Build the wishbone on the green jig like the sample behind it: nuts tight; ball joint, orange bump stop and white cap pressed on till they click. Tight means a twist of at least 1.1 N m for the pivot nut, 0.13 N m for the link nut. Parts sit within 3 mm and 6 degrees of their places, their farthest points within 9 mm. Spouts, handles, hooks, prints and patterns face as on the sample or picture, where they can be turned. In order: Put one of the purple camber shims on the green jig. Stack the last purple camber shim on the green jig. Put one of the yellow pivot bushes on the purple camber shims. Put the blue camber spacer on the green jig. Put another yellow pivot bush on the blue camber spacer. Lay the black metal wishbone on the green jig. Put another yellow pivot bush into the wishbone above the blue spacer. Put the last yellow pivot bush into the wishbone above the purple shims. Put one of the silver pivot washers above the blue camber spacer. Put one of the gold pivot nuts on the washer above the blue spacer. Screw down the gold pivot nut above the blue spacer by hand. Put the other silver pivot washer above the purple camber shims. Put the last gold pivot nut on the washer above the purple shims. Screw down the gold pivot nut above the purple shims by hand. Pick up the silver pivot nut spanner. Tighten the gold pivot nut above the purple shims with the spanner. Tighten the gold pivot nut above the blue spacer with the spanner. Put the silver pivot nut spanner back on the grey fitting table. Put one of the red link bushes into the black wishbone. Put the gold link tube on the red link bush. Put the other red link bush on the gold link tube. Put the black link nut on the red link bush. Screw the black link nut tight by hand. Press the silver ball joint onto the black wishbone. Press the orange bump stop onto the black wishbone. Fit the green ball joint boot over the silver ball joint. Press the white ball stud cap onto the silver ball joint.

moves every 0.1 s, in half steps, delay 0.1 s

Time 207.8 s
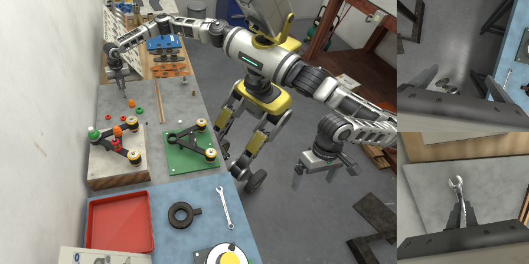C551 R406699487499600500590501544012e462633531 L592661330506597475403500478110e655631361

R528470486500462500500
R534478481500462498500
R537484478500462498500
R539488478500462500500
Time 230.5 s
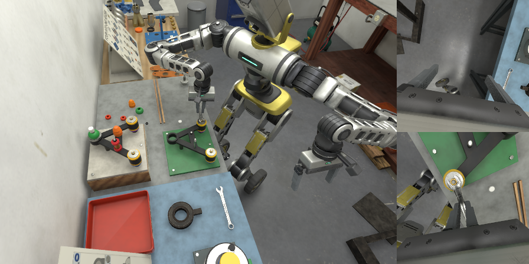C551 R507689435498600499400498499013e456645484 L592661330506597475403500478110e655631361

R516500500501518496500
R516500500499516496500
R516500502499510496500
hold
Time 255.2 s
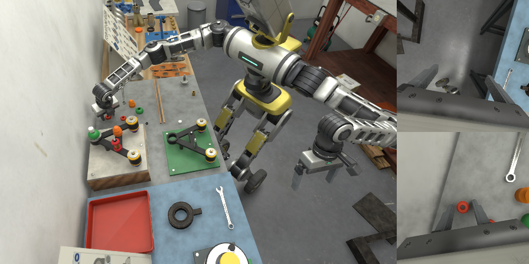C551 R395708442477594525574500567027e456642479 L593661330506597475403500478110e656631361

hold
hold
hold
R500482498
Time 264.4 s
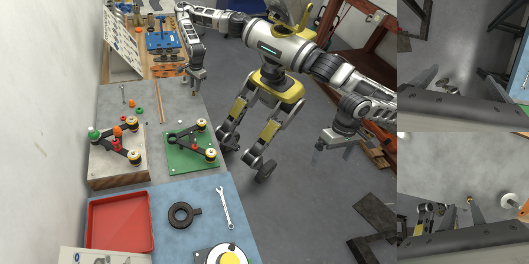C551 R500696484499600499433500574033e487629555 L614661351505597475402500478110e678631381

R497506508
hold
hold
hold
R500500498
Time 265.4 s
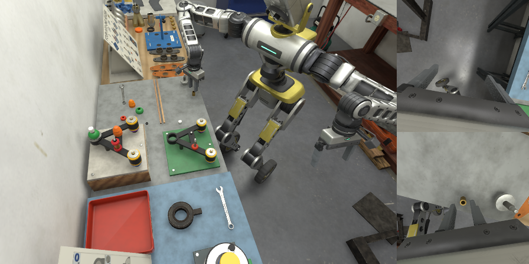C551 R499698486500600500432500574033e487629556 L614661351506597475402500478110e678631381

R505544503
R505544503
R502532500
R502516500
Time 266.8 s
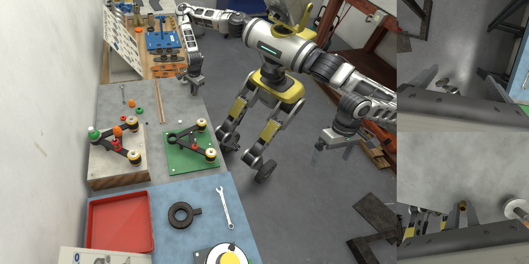C551 R500706486501600500433501574017e487631555 L614661351506597475402500478110e678631381

R501450467
R501446439e467488440
R500452419
R501460409
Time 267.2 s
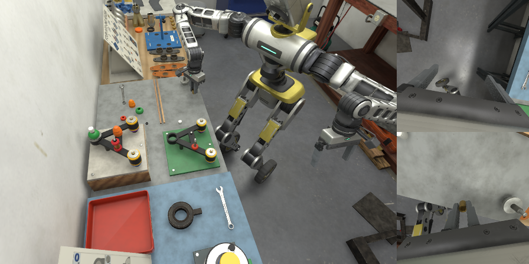C551 R500695475500600500432500574017e481629544 L614661351506597475402500478110e678631381

R502468403
R502472403
R504472402
R504472402
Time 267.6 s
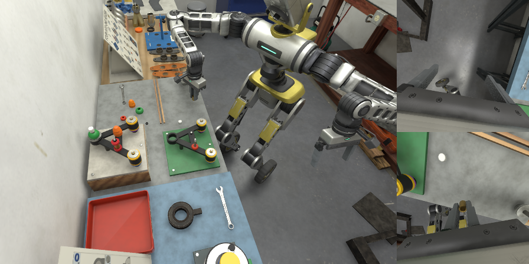C551 R500688454501600500432500574017e476628521 L614661351506597475402500478110e678631381

R502472405
R502472405
R502472405
R502472403
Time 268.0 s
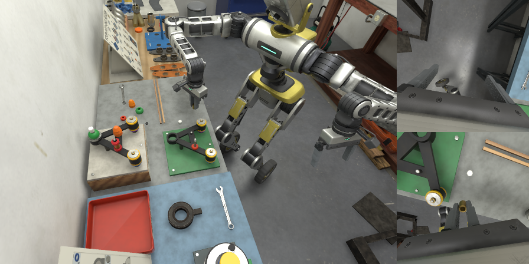C551 R501682432501600500433500574017e477626500 L614661351506597475402500478110e678631381

R502472403
R502472403
R500472403
R500474405
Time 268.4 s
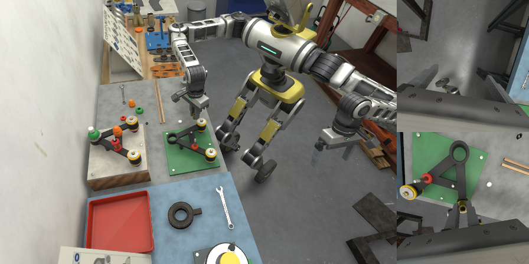C551 R501676411501600500432500574017e484623481 L614661351506597475402500478110e678631381

R500478405
R500484407
R501498423
R500512443
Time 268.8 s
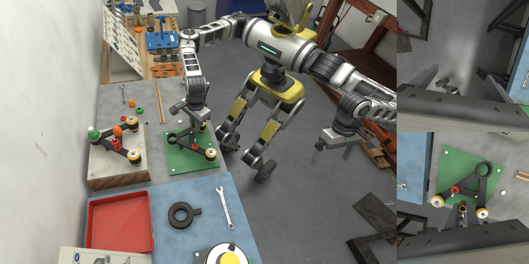C551 R502673392501600500432500574017e497622463 L614661351506597475402500478110e678631381

R498512470
hold
hold
hold
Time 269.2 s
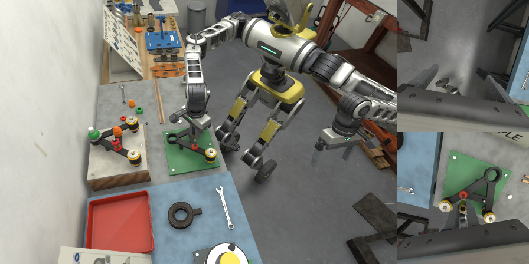C551 R502674388501600500432501574017e501622460 L614661351506597475402500478110e678631381

hold
hold
R500510500
R502518500
R502520500
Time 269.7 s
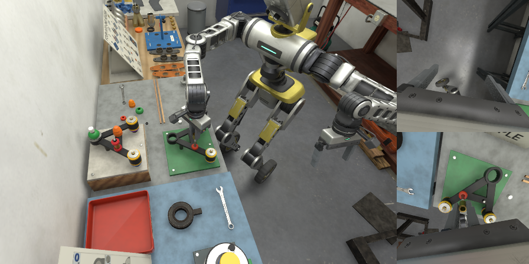C551 R502676388501600500433501574017e500623460 L614661351506597475402500478110e678631381

R502520500
R500528500
R500536500
R500538502
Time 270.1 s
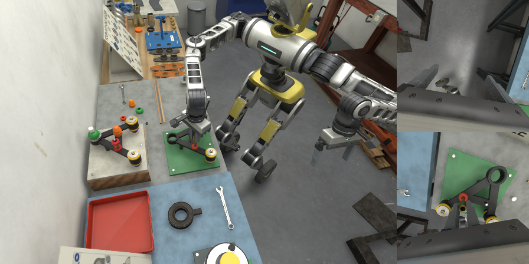C551 R502682388501600500432500574017e500626460 L614661351506597475402500478110e678631381

R500536500
R500528500
R500518500
R500508500
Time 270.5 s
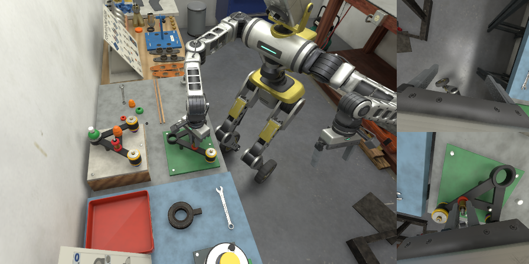C551 R502688388501600500432500574017e501630460 L614661351506597475402500478110e678631381

hold
hold
R500500500502500500511
hold
hold
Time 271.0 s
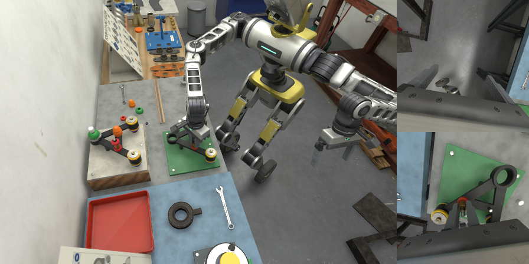C551 R502689388501600501432500574028e501630459 L614661351506597475402500478110e678631381

hold
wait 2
R500482500
R500462500
R500448500
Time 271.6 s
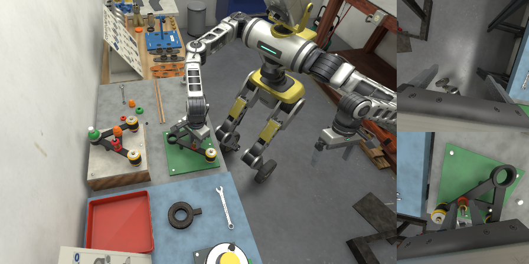C551 R502686388501600501432500574028e501628460 L614661351506597475402500478110e678631381

R494444503498500500515
R466452519496500503500
R435464538495500507500
R416484547495500507500
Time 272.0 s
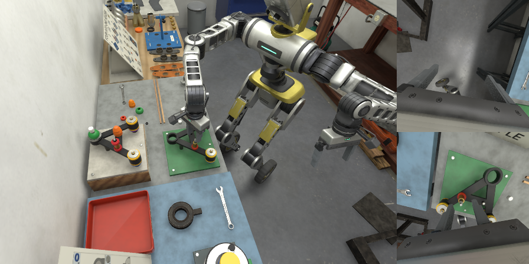C551 R497675391499600499432500574043e495622465 L615661351505597475402500478110e678631381

R412504549495500507500
R411514552493500507500
R411516554493500507500
R411518552495500507500
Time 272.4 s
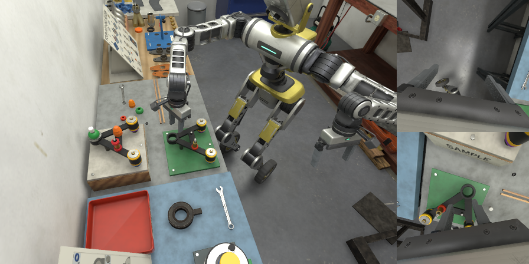C551 R477676402493600493432500574043e485623479 L614661351505597475402500478110e678631381

R411518552495500507500
R411516552493500507500
R411514552493500507500
R413516551493500507500
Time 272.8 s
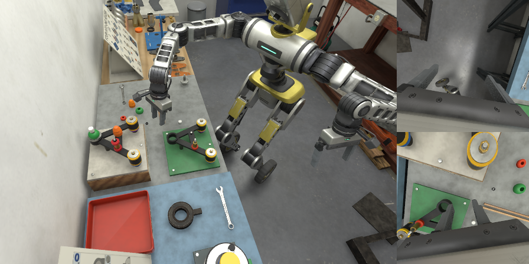C551 R458679413488599489432500574043e480625491 L614661351505597475402500478110e678631381

R413518551493500507500
R413520551495500509500
R412524549495500509500
R414532549493500507500
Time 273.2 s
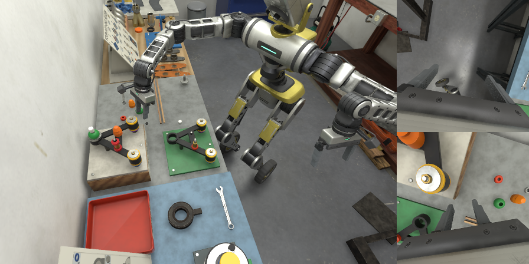C551 R439684425483597484432500574043e477628500 L614661351505597475402500478110e678631381

R416536549493500507500
R420542546493500507500
R427544541493500507500
R442546533495500507500
